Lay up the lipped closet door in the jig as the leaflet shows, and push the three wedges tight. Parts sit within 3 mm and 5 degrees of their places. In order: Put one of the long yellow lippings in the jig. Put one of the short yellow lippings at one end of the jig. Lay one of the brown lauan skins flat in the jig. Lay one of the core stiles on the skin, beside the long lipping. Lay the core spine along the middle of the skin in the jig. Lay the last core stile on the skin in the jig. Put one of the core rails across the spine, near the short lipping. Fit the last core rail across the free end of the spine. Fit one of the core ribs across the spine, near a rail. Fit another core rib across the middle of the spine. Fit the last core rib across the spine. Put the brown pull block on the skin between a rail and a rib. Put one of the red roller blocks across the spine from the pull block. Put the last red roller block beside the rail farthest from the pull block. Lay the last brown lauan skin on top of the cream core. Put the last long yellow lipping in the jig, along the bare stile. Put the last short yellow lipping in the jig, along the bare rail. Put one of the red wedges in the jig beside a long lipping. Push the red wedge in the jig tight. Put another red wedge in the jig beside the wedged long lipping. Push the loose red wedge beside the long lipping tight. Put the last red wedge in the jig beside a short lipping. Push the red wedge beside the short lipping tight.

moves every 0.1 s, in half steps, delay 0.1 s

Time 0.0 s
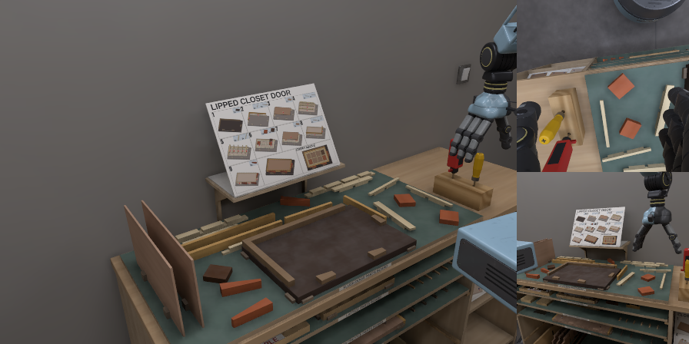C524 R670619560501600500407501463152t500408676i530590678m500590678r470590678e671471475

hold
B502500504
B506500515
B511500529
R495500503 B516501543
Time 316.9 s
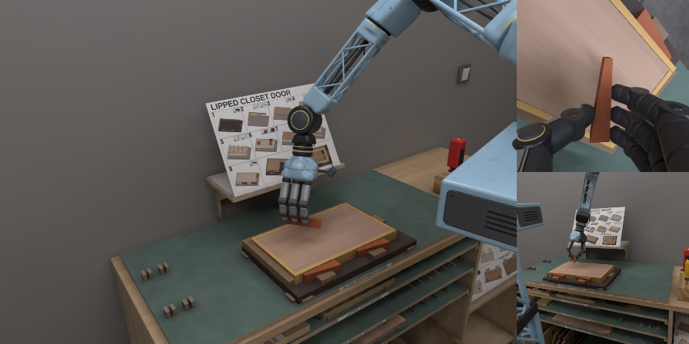C524 R522652525489595472465470411016t500479675i530517678m500518678r470519678e602497531

R574498564492522504500
R565496559492520504500
R570498563494522504500
R579498568494522504500e592522503
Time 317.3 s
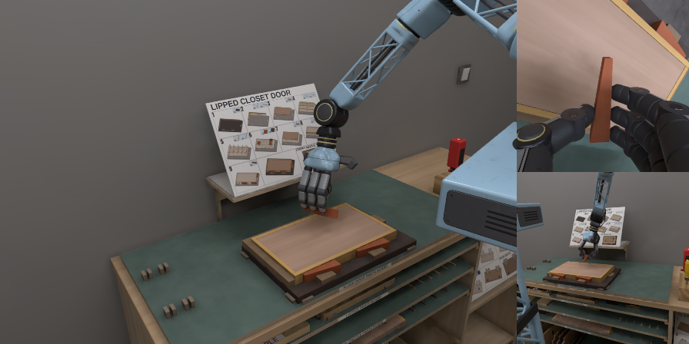C524 R539651541480593469450464422016t500479675i530517678m500518678r470519678e623500534

R582498571492524504500e595528500
R580498570492524504500
R570500563494522504500
R564502557496520505500
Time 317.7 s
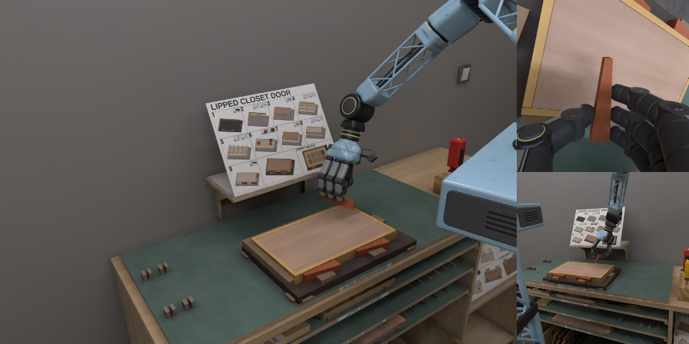C524 R557651556472591469438458434016t500479675i530517678m500518678r470519678e642505534

R567512558494522506500
R573524560494526506500i500492497m500492498
R565536553496524507500
R548544539496520505500
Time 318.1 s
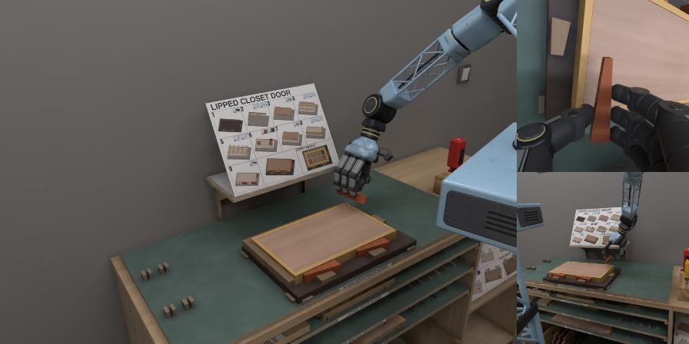C524 R571654569463588471429453447016t500479675i530517678m500518678r470519678e656512532

R532550523496516505500
R522550516499512504500
R514532509
hold
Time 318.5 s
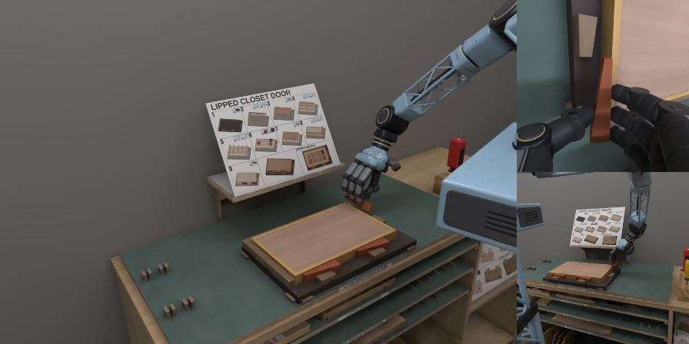C524 R577663574457586472426449456016t500479675i530517678m500518678r470519678e664524532

hold
hold
R500500500
hold
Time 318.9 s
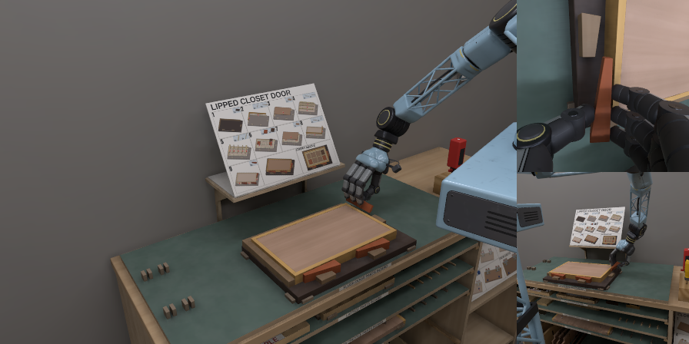C524 R578665574457586473426449456016t500479675i530517678m500518678r470519678e664524532

hold
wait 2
R498500499
hold
hold
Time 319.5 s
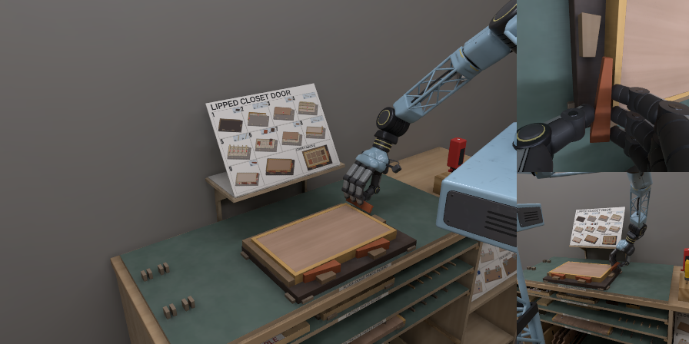C524 R578665574457586473426450456016t500479675i530517678m500518678r470519678e664524532

hold
R500506500499502497500
R500514500
R499518502499500497500t500512496
R501516503499500497500t500509497i500494498m500494498r500495498
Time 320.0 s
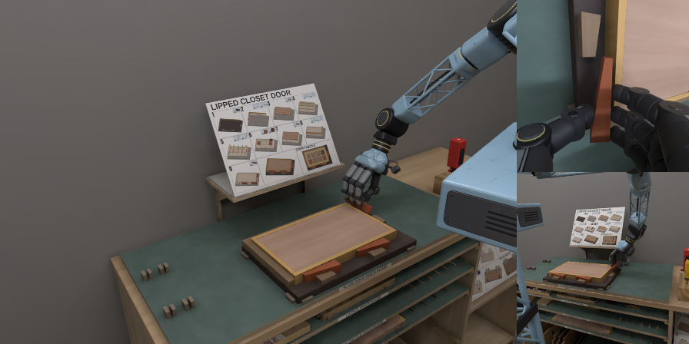C524 R577666574458587473425450457016t500479675i530517678m500518678r470519678e663525532

R502508501t500503499i500498499m500498499r500498499
Rt500500499i500501500m500501500r500501500
Rt500499500
Ri500501500m500501500r500501500
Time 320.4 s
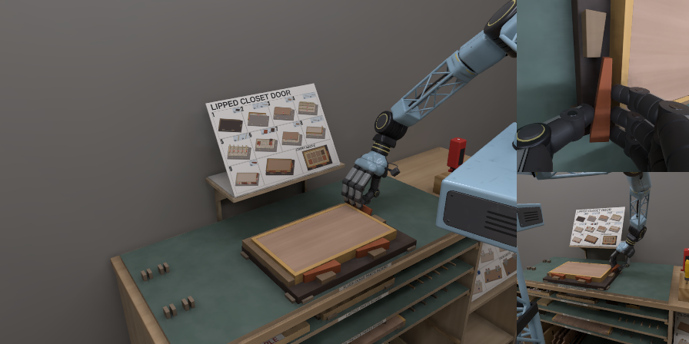C524 R578669574459587472425451457017t500478676i530517678m500518678r470519678e661527533

Rt500499500i500501500m500501500r500501500
Rt500497500i500503500m500503500r500503500
Rt500494500i500507500m500507500r500505500
Rm500506500
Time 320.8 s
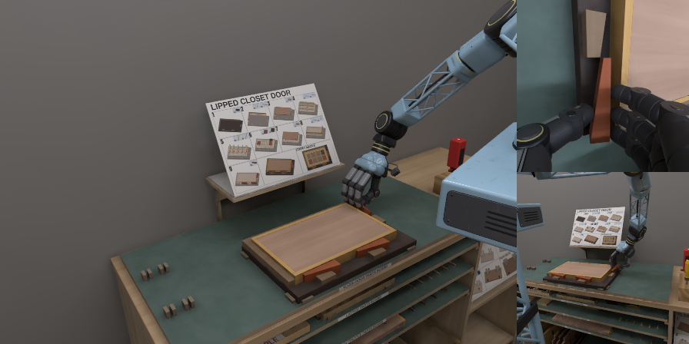C524 R578669574459587473425451457021t500476676i530519678m500520678r470521678e661527533

Rt500498500
hold
Ri500501500
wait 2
R495496509511498510500t500497500i500504500m500505500r500504500
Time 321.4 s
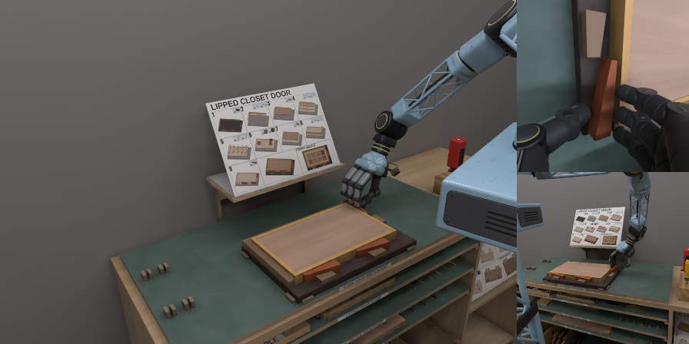C524 R578668574459587473425451457030t500472676i530525678m500525678r470525678e661527533

R490494518524498523500t500493500i500507500m500509499r500507500
R491494522530496531500m500508500
R487494525532496531500m500504500
R476494528525498525500
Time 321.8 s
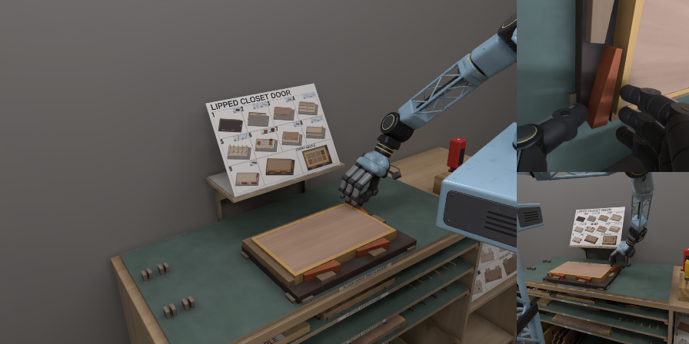C524 R575667578448584483432447448041t500468676i530531678m500532678r470531678e671531529

R467498525518500516500
R458502507
R459502489503500503500
R478500470
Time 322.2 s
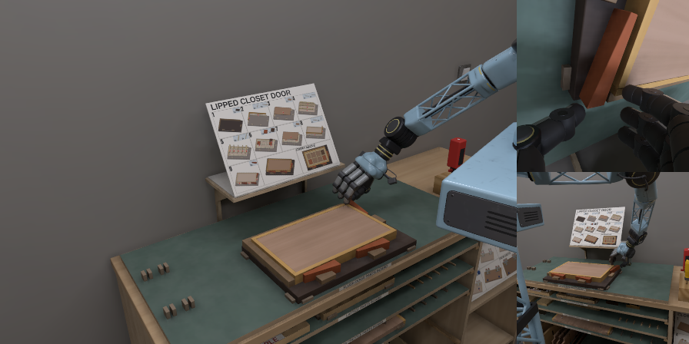C524 R569667582438578493440447440044t500465676i530532678m500533678r470532678e677538527

R501500458
R517500455
R521502456
R524502459
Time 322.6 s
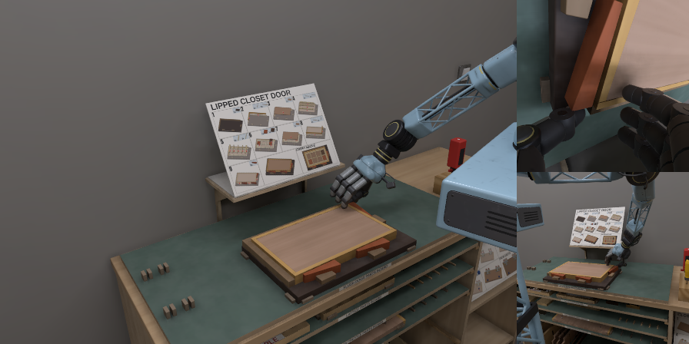C524 R567667574437578494440447440044t500465676i530532678m500533678r470532678e679536526

R523500461
R520500464
R517502468
R515502473
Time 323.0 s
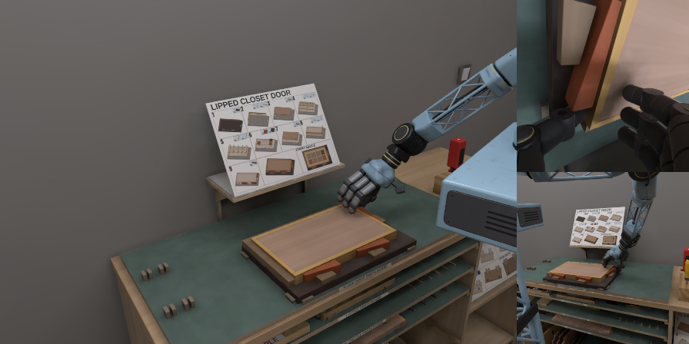C524 R571667567437578494440447440044t500465676i530532678m500533678r470532678e685534523

R513504479
R512504483
R510504482
hold
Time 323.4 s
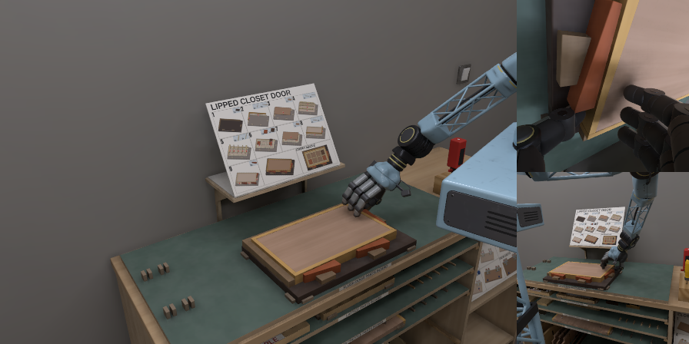C524 R575667562437577494440447440044t500465676i530534678m500533678r470532678e688533521

R505502491i500498500
Ri500497500
hold
hold
R499494502i500497499
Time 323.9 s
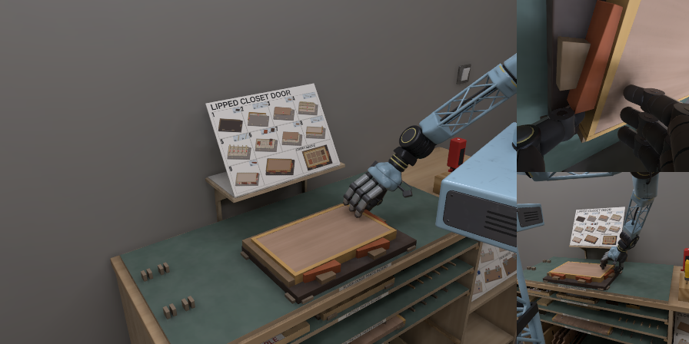C524 R575667561437577493441447439045t500465676i530534678m500533678r470532678e689533521

R498480508499502496500t500498500i500499499m500502500r500502500
R495458496500504487500t500495500i500504500m500505500r500506500e473430510
R495442477502506482500t500491500i500510500m500509500r500509500e456388511
R493442462503504478500t500489500i500512500m500511500r500511500e437374513
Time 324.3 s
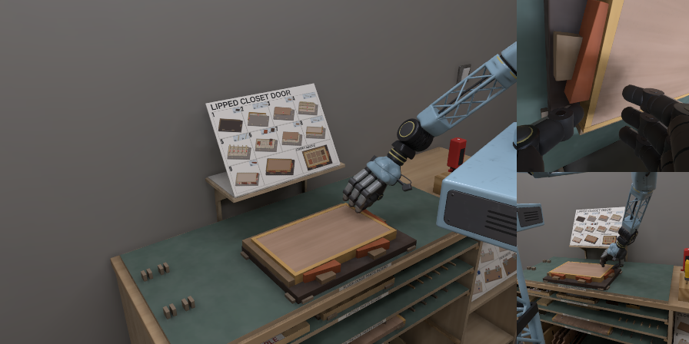C524 R575661560441581494437450440050t500462676i530534678m500535678r470535678e686526522

R494452454502504475500t500488500i500513500m500512500r500512500e418372511
R495460452502504475500t500489500i500511500m500510500r500511500e400376509
R494464448502504475500m500507500r500507500e385378504
R491466444500502475500e372384498
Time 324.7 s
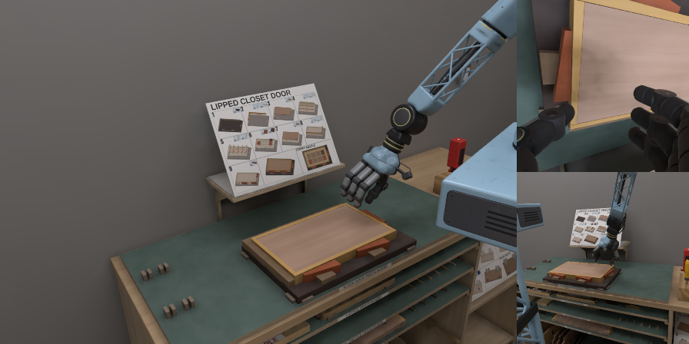C524 R574651550455589498428462442075t500450676i530548678m500548678r470548678e670499524

R488470446500502475500e366398492
R487472449501504477500e366410484
R489472450501504477500e368418478
R490472448501502477500e371426470
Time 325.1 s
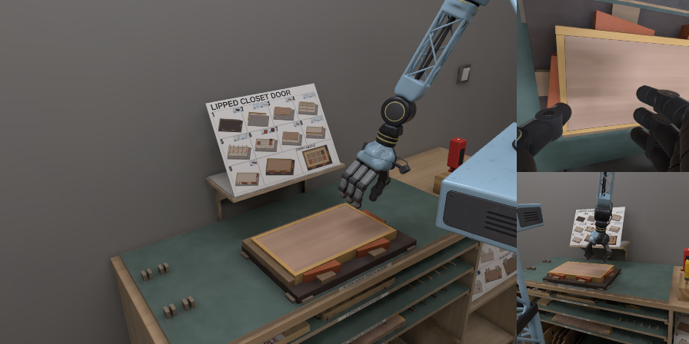C524 R572645539470595500421475444080t500447676i530550678m500550678r470550678e643477522

R487472449501502477500e379436465
R488474448499504477500e385446460
R490472448499504477500e391450454
R488470448499504477500e400454451
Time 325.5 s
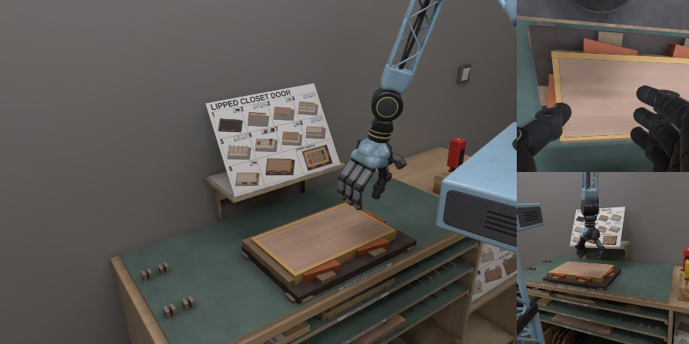C524 R571639527485599500417488446080t500447676i530550678m500550678r470550678e617462514

R488474452499502479500e416464456
R492480460500502481500e434474464
R495490475500502487500e463488479
Re487498494
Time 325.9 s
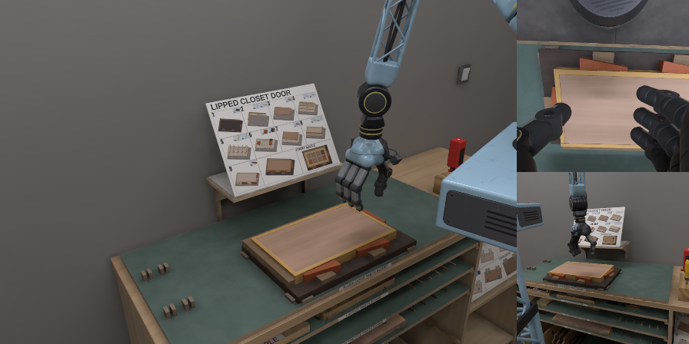C524 R569634518499600501415500448080t500447676i530550678m500550678r470550678e599454504

R500500500
hold
hold
hold
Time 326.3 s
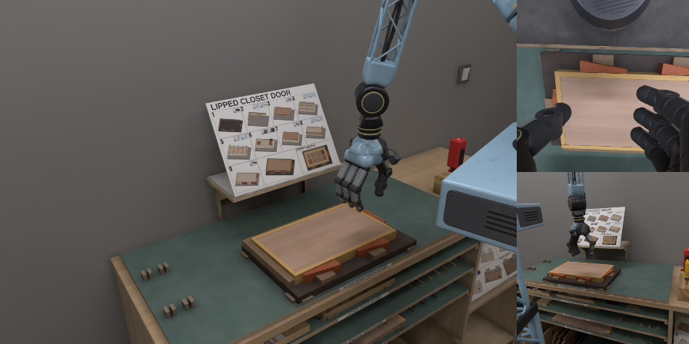C524 R569634518500600501415501448080t500447676i530550678m500550678r470550678e597453503

hold
hold
hold
hold
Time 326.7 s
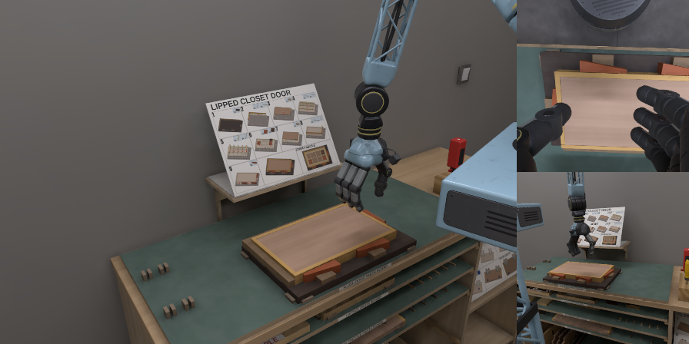C524 R569634518500600501415501448080t500447676i530550678m500550678r470550678e597453504

hold
hold
hold
hold
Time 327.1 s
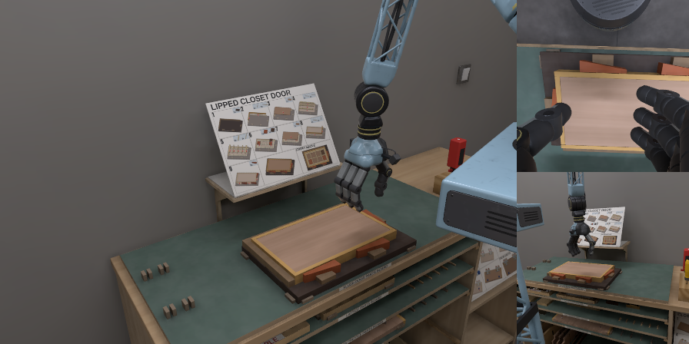C524 R569634518500600501415501448080t500447676i530550678m500550678r470550678e597453504

done
